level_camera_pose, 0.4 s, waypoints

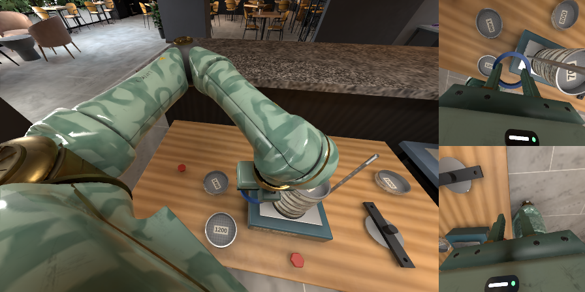R 455 405 -55, 1 100 -1, 1 -1 -100, 30. L 91 341 170, 1 97 26, 100 0 -2, 40. Base. Camera 575, 0 74 67, 100 0 0
R614601236501600499501499400030 L523585292501597526600500498040 B500500500

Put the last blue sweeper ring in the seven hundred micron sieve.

R614601236500600500501500400030 L544576286502597525600499495044
